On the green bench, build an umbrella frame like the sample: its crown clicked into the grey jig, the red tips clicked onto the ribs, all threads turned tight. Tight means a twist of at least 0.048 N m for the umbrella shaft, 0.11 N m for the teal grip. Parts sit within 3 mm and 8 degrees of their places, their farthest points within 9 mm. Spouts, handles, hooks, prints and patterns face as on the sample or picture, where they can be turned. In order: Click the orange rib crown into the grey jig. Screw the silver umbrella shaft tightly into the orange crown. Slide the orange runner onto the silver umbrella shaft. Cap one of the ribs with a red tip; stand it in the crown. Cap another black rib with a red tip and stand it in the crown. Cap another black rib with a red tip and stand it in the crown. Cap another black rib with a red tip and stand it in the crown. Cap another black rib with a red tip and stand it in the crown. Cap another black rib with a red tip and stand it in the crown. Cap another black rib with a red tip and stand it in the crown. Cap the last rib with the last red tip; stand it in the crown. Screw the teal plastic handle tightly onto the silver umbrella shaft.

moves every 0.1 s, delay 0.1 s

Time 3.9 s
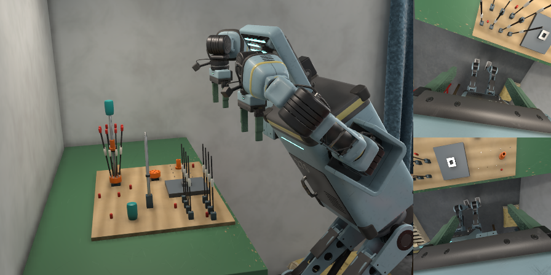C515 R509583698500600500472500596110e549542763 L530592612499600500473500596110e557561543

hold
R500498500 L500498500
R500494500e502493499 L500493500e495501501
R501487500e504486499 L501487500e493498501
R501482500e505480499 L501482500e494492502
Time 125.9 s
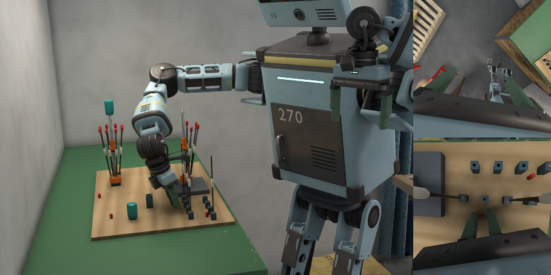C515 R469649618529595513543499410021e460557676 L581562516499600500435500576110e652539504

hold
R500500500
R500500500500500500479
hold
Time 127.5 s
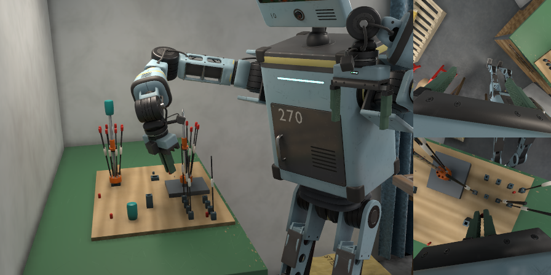C515 R467616614521596520571499430008e462542676 L581562516499600500435500576110e652539504

R522451489501478499500
R526462489501483499500
R525474490501487499500
R517490493501492499500
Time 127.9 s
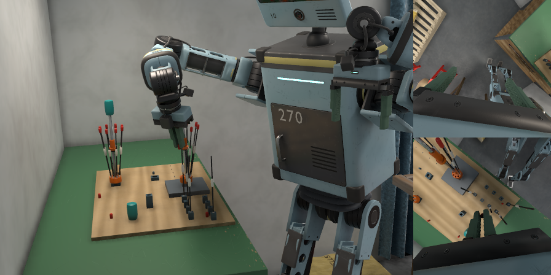C515 R478595609514595528590499456008e465531670 L582562516499600500435500576110e652539504

R507502497
R502506499
R500503500500500500500
hold
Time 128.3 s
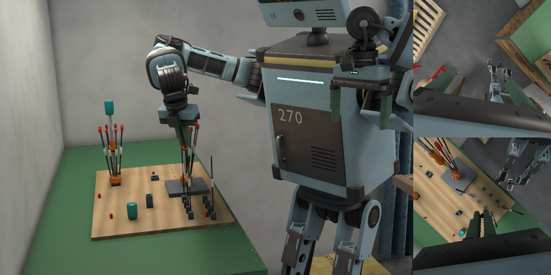C515 R480596608514595529591499459008e465531668 L581562516499600500435500576110e652539504

hold
hold
hold
R500503499
R500505498
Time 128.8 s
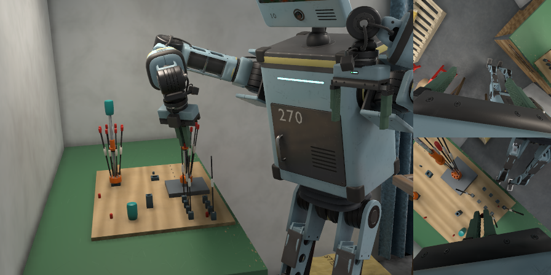C515 R480596608514595529591499459008e465531668 L581562516499600500435500576110e652539504

R500506499e501499498
R500506500
R500507500
R500510500
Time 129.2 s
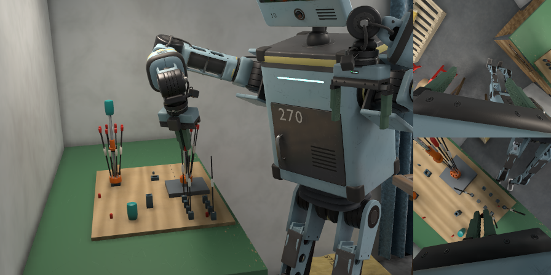C515 R480600608514595529591499459008e465532667 L581562516499600500435500576110e652539504

R500509500
R500509500
R500507501
R500506501
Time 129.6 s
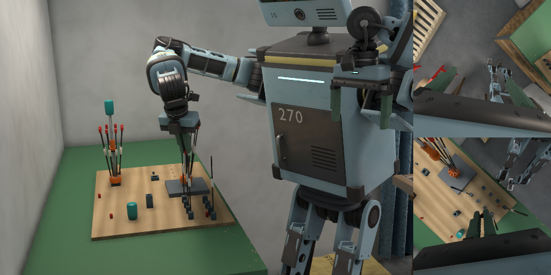C515 R480601608514595529591499459008e465533666 L582562516499600500435500576110e652539504

hold
hold
R499495501
R500484502
R500476502
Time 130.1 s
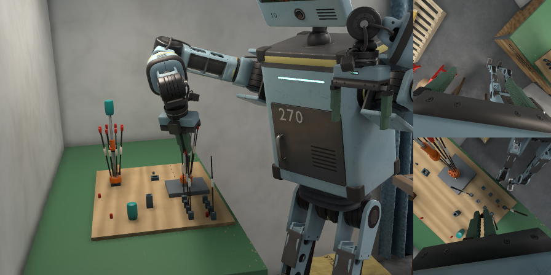C515 R480601608514595529591499459008e465533666 L581563516499600500435500576110e652539504

R501476504
R501482515501499500500
R501487528503498500500
R500488543505496499500
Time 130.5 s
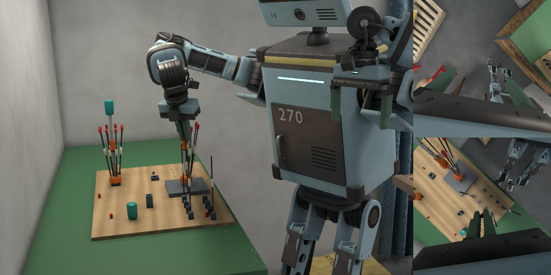C515 R481591613513595529592500460008e466529674 L582562516499600500435500576110e652539504

R498488553507495498500e502497539
R492490556509494497500
R486492553510494497500
R484495545508495498500
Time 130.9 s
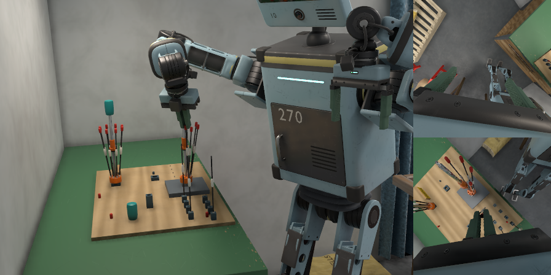C515 R478586635513591540594501467008e466530691 L582562516499600500435500576110e652539504

R486499535506497499500
R492505521503498499500
R497509509
R499507503
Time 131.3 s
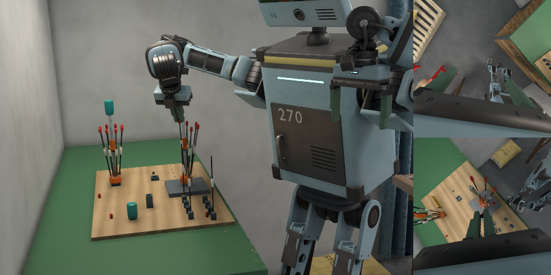C515 R474587648513588546596501471008e467533699 L581562516499600500435500576110e652539504

hold
hold
hold
hold
R500501499501500500500
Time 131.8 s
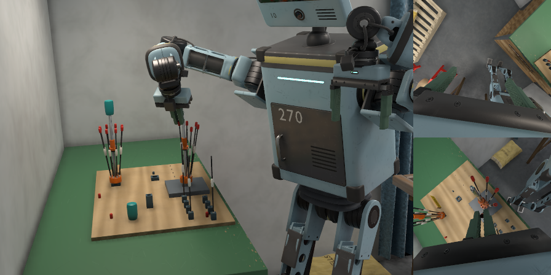C515 R474588648513588546596501471008e467534699 L581562516499600500435500576110e652539504

R500504499
R500506500
R500506501
R500505501
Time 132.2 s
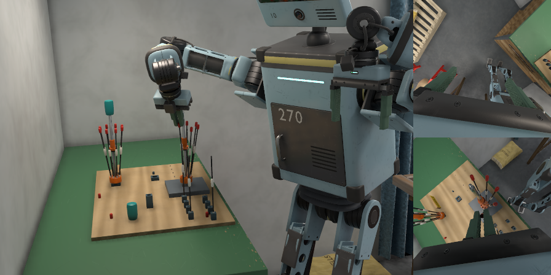C515 R474590648513587547596501471008e467534698 L581562516499600500435500576110e652539504

R500505501
R500506501e500500500
R500506501e500500500
R500505500
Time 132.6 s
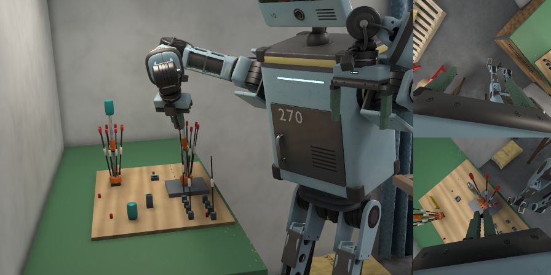C515 R474593648513587547596501471008e466535698 L581562516499600500435500576110e652539504

R500506501
R501506501
hold
R500501500
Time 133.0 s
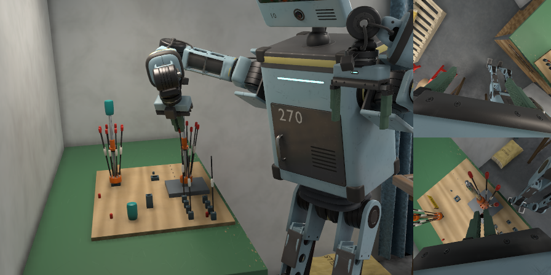C515 R474594649513587547596501471008e466535699 L581562516499600500435500576110e652539504

hold
hold
R500501500500500500513
hold
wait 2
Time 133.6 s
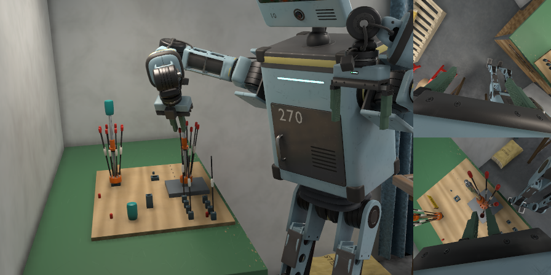C515 R474595648513587547596501471021e466536698 L581562516499600500435500576110e652539504

R500498499
R499491495
R495486492
R487490491499500500500
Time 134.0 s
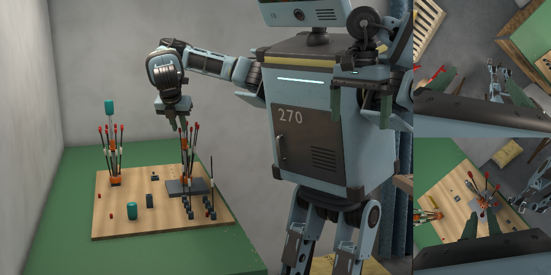C515 R473592647513587547596501471021e466534697 L581562516499600500435500576110e652539504

R478500491498500500500
R464509491497500501500e498501493
R453515490496499501500
R449521492494499501500
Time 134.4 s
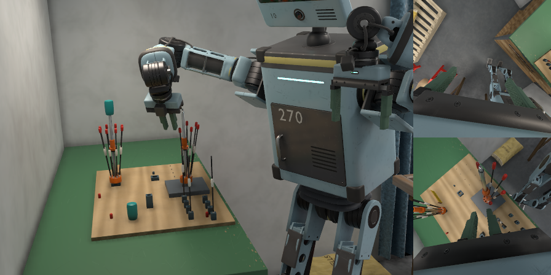C515 R464592644513589545596501471021e466534695 L581562516499600500435500576110e652539504

R448527494493499502500
R449532498493499502500
R451536501492499502500
R452539502491498503500
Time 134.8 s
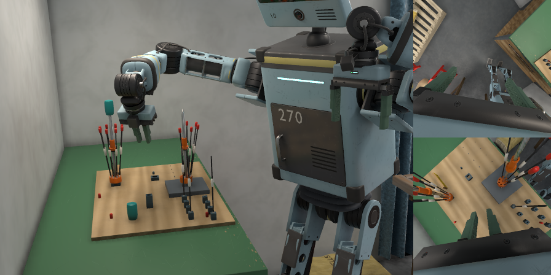C515 R439605642511593536596500472021e463542691 L581562516499600500435500576110e652539504

R453540503490498503500
R455540503491499503500e497517493
R455541504492499503500e496518487
R456541504493499502500
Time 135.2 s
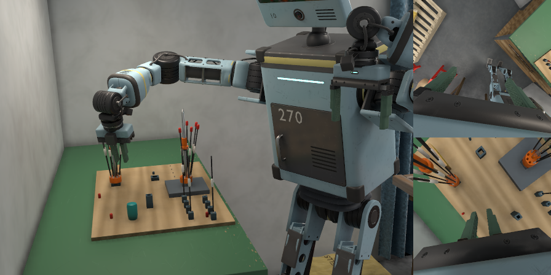C515 R419622643507597523596500474021e461550687 L581562516499600499435500576110e652539504

R459540505495499502500
R467533503496499502500
R476527503497499502500
R487521502498500501500
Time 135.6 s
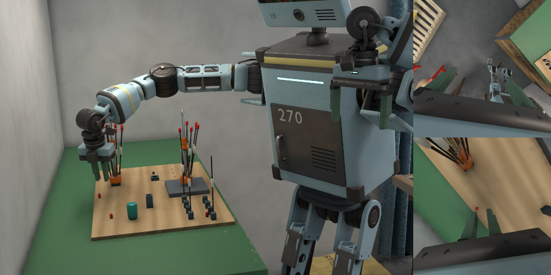C515 R403637645504598517597500475021e460560678 L581562516499600499435500576110e652539504

R496516502
R499509501
hold
hold
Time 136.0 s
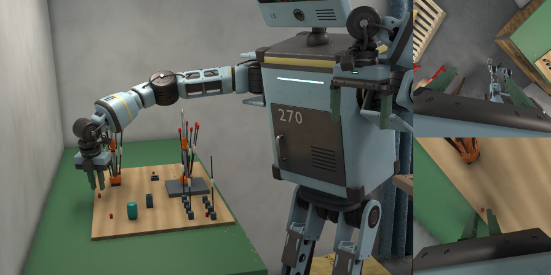C515 R401643646504599516597500475021e461563676 L581562516499600500435500576110e652539504

hold
hold
R500504501
R501509502
R501513502500499500500
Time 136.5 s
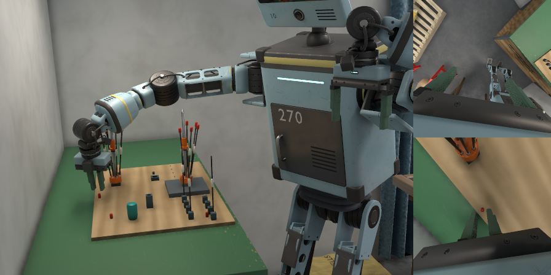C515 R401643646504599516597500475021e461564676 L581562516499600500435500576110e652539504

R501514502
R501511501
R500507501
R500504501
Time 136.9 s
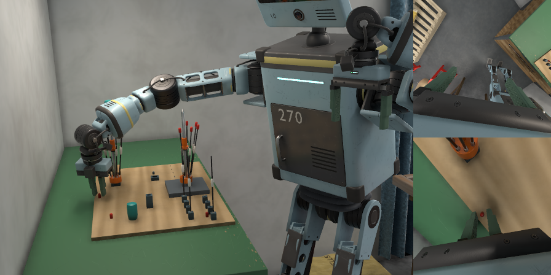C515 R401649647504599516597500476021e461567675 L581562516499600500435500576110e652539504

hold
hold
hold
R500500500500500500479
hold
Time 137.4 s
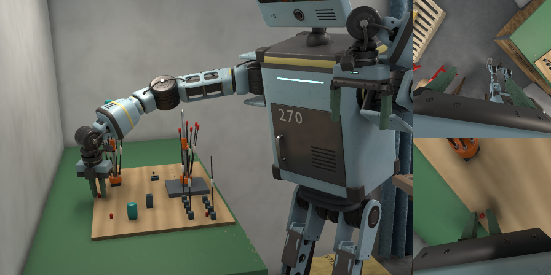C515 R401650647503599516597501476017e461567675 L581562516499600500435500576110e652539504

hold
hold
R500496499
R501488498
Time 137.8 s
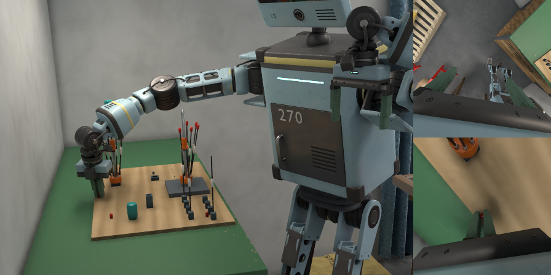C515 R401649647504599516597500476008e461567675 L581562516499600500435500576110e652539504

R507483494500499500500
R518482490500498500500
R530481486500496500500
R541477481500494500500
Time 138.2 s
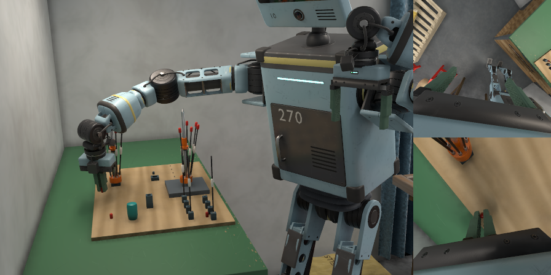C515 R409641643502599516598501479008e461560682 L581562516499600500435500576110e652539504

R547475478499493499500e502476519
R549474477499492499500
R550475477500491499500
R550475477500489499500
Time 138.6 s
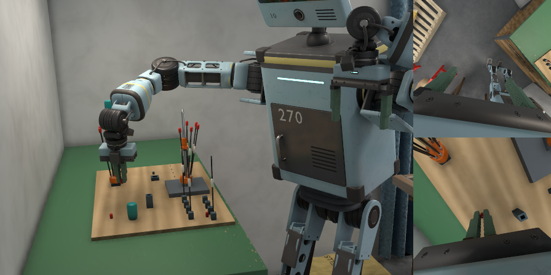C515 R427632634501599515599501489008e461552688 L581562516499600500435500576110e652539504

R549474477500487499500
R549474476500486500500
R549475476500485500500e501484489
R550475476500485499500e501483484
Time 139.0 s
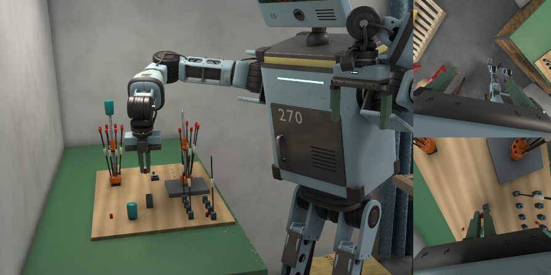C515 R448621624497599515600501508008e462546689 L581562516499600500435500576110e652539504

R549475475501486499500e501483479
R548476474501488499500e501484474
R546475474500490500500e503484471
R545475473500491500500e505483468
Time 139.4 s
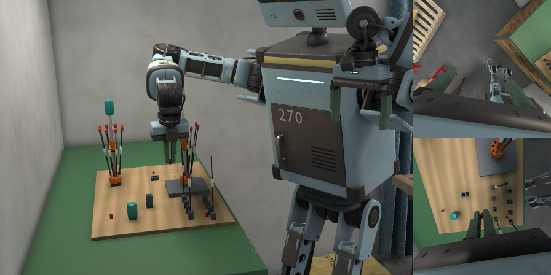C515 R472608611494599515595501530008e463537677 L581562516499600500435500576110e652539504

R540477475500493500500
R532483480501495499500
R526486483500496499500
R523487484500497500500
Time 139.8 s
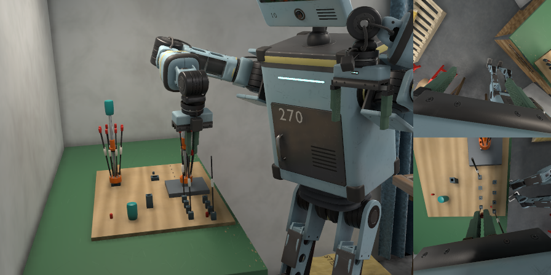C515 R485601603493599515593500538008e465532667 L581562516499600500435500576110e652539504

R525487484500497500500
R527486482500496500500
R523490484500496500500e509490478
R513501491
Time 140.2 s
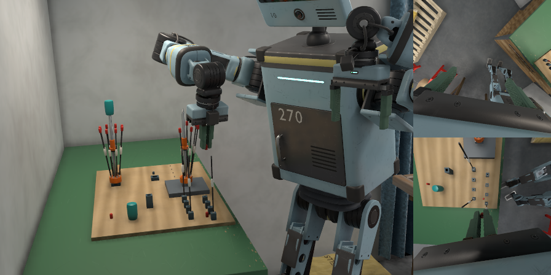C515 R497595595492599515590501543008e469527655 L581562516499600500435500576110e652539504

R505506497
hold
hold
R500501500
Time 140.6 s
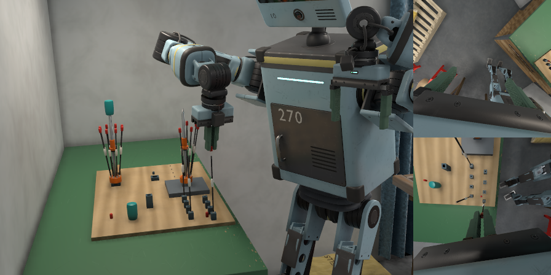C515 R499596594492599515590501543008e469528653 L581562516499600499435500576110e652539504

hold
hold
hold
R500503500
R500506499500500499500
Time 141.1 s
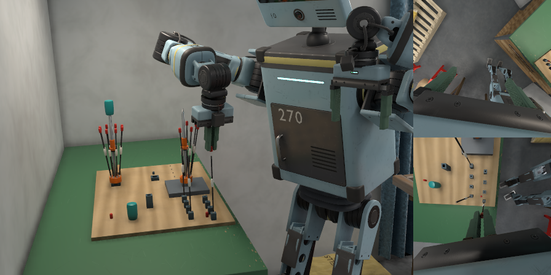C515 R499596594492599515590501543008e469528653 L581562516499600500435500576110e652539504

R500508499
R500507499
R500508500
R500509500
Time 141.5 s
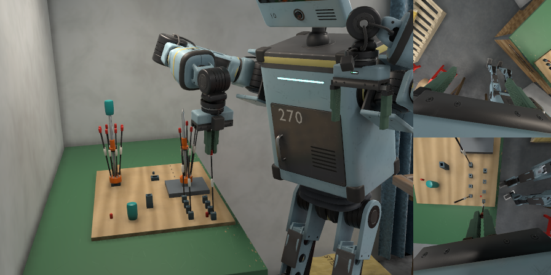C515 R499599593493599515590500543008e469530653 L581562516499600500435500576110e652539504

R500509500
R500510501
R500509501
hold
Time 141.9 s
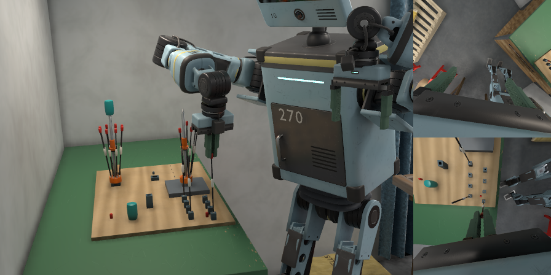C515 R499602593493599514590500543008e468531652 L582562516499600500435500576110e652539504

hold
R499495501
R499484501
R499476501
R497477504500499500500
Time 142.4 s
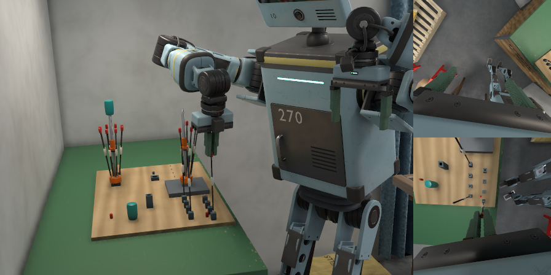C515 R498597594493599514590500543008e469529654 L581562516499600500435500576110e652539504

R489485513500497500500e498492519
R479492523499495499500e494497532
R470495533498492498500
R464495540498490499500
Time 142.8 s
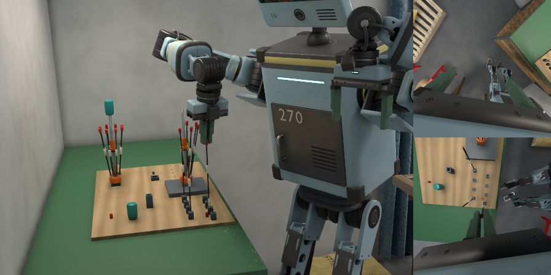C515 R492592601493599513587500549008e466528667 L582562516499600500435500576110e652539504

R462495543498488499500
R463495544497486499500
R464496545496483499500e505517565
R467496547496481499500e511518565
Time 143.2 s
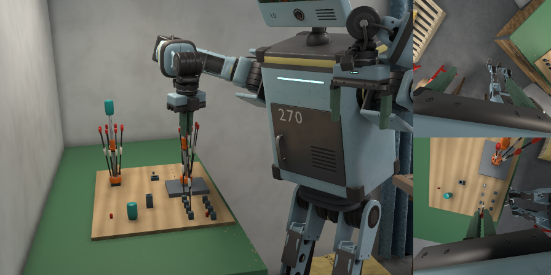C515 R478590617493599508578501562008e465533688 L581562516499600500435500576110e652539504

R472496550496480499500
R477497552496481500500
R483497554496481500500
R489496555497482500500
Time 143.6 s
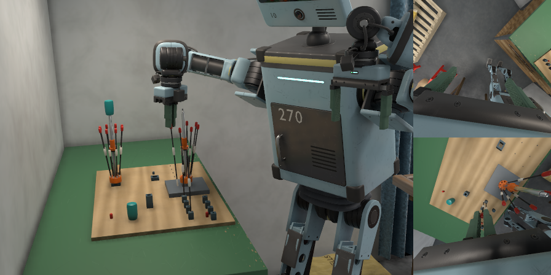C515 R465588639493600498557506582008e472543716 L581562516499600500435500576110e652539504

R498496555497482501500
R506496553496482501500
R510497544497484501500
R512499533498488501500e529527523
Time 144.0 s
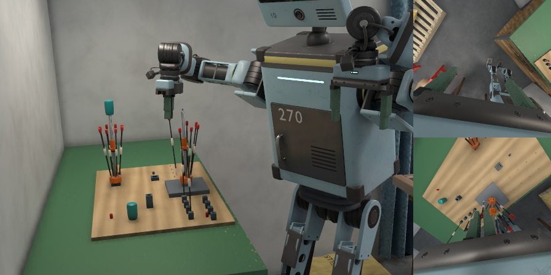C515 R464587663493599490533512594008e488557738 L581562516499600500435500576110e652539504

R509505518499493501500e518519513
R505509506500497500500e509510507
R501505501500499500500e503502503
Re501501501
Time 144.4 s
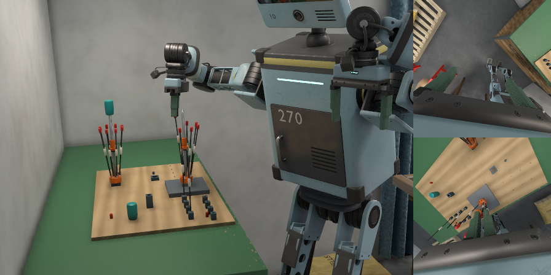C515 R468588672493599487521515597008e497566745 L582562516499600499435500576110e652539504

R500501500
hold
hold
hold
R500501499
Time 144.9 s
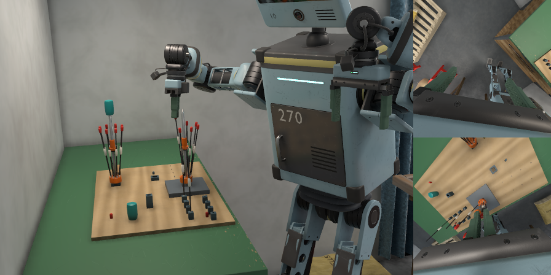C515 R468589672493599487521515597008e497566745 L581562516499600500435500576110e652539504

R500503498
R500505498
R500506499
R501506499
